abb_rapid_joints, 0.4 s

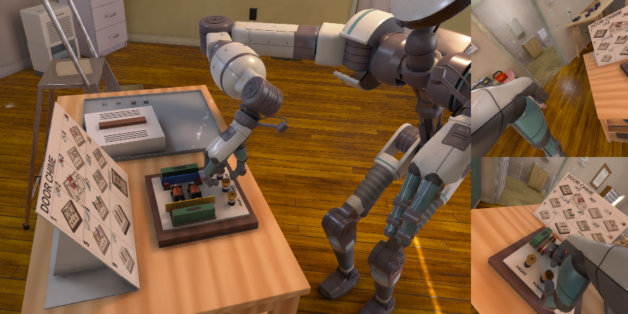R joints 119 59 -90 132 48 -84 84, 649 -187 60, 0 -1 -100, 99 -15 0, 19, tips 24 30 133, 25 86 135, 8 54 93. L joints 128 70 -65 129 76 -94 61, 617 291 294, 0 0 -100, -100 -9 0, 119, tips 22 14 152, 30 -130 154, 6 -130 154. Torso joints 316. Base. Camera 1180 470 732, -54 -62 -57, -78 63 5
T_ROB_R: MoveAbsJ [119.5,58.9,-90.1,132.1,48.2,-84.0,84.0], vmax, fine, tool0;
T_ROB_R: g_MoveTo 19.2;
T_ROB_R: Set_thumb [23.7,30.4,132.9];
T_ROB_R: Set_index [25.3,85.6,135.0];
T_ROB_R: Set_middle [8.4,54.4,92.8];
T_ROB_L: MoveAbsJ [128.2,70.3,-65.1,129.3,75.7,-94.0,60.5], vmax, fine, tool0;
T_ROB_L: g_MoveTo 119.0;
T_ROB_L: Set_thumb [21.5,13.6,151.9];
T_ROB_L: Set_index [29.9,-129.6,153.6];
T_ROB_L: Set_middle [5.8,-130.2,154.5];
Set_torso [315.6];
Set_base [0.0,0.0,0.0];

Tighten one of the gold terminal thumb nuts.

T_ROB_R: MoveAbsJ [122.9,59.0,-89.6,132.4,51.9,-85.2,83.3], vmax, fine, tool0;
T_ROB_R: g_MoveTo 19.6;
T_ROB_R: Set_thumb [23.8,30.3,132.7];
T_ROB_R: Set_index [25.8,85.6,135.0];
T_ROB_R: Set_middle [8.4,54.7,92.4];
T_ROB_L: MoveAbsJ [128.5,70.3,-65.6,129.3,75.7,-93.8,60.6], vmax, fine, tool0;
Set_torso [316.4];
